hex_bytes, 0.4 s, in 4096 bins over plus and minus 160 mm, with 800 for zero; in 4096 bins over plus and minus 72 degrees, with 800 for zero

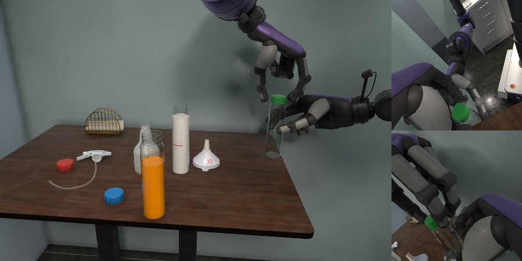R 290 335 949, -89 42 -18, -20 0 98, 46, tips 26 45 217, 41 117 219, 12 118 219, -18 75 98, -39 73 89. L 280 229 947, 2 100 2, -100 2 -3, 67, tips 26 -35 218, 42 -129 220, 11 -129 220, -17 -71 115, -37 -68 104. Camera 451, 1 36 93, 100 -2 0

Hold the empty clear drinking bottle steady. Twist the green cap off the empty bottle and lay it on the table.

800800800800800800D078008008008008008008008008008008008008008008007FF802800801804BF598C800800800800800800800800800800800800800800800
